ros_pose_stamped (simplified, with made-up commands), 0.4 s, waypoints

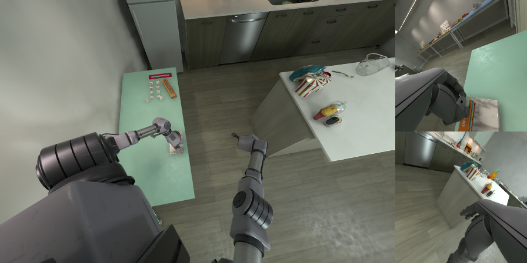R 617 89 207, 0 0 -100, 100 0 0, 96, tips 15 -12 123, 26 105 124, 5 106 125, -16 106 122, -40 102 103. L 232 383 109, 1 1 -100, -18 98 1, 17, tips 15 -29 124, 22 -62 125, 5 -61 125, -12 -43 56, -28 -40 51. Base. Camera 195 48 1030, 24 33 -92, 81 -59 0
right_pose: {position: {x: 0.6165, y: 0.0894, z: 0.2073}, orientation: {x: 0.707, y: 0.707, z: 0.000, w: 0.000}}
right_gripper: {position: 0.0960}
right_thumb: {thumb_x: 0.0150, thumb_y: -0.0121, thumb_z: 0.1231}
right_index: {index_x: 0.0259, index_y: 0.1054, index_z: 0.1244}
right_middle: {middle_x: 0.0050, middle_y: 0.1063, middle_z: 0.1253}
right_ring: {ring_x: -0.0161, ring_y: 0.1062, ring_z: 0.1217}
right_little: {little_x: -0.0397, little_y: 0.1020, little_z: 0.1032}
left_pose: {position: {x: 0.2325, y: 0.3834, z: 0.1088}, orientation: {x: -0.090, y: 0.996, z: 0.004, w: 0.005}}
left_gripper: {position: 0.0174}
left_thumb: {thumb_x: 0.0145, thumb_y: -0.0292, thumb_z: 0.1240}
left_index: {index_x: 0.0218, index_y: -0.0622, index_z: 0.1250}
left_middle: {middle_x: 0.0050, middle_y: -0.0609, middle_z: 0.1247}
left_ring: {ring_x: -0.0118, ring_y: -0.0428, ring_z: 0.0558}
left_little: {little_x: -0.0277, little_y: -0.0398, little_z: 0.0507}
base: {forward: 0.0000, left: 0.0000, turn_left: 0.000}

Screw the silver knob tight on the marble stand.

right_pose: {position: {x: 0.6166, y: 0.0890, z: 0.2075}, orientation: {x: 0.707, y: 0.707, z: 0.000, w: 0.000}}
right_thumb: {thumb_x: 0.0150, thumb_y: -0.0120, thumb_z: 0.1231}
left_pose: {position: {x: 0.2323, y: 0.3833, z: 0.1088}, orientation: {x: 0.347, y: 0.938, z: 0.000, w: -0.002}}
left_gripper: {position: 0.0029}
left_thumb: {thumb_x: 0.0155, thumb_y: -0.0465, thumb_z: 0.1189}
left_index: {index_x: 0.0209, index_y: -0.0531, index_z: 0.1222}
left_middle: {middle_x: 0.0050, middle_y: -0.0531, middle_z: 0.1214}
left_ring: {ring_x: -0.0117, ring_y: -0.0429, ring_z: 0.0557}
left_little: {little_x: -0.0274, little_y: -0.0399, little_z: 0.0507}
base: {forward: 0.0001, left: 0.0000, turn_left: 0.000}
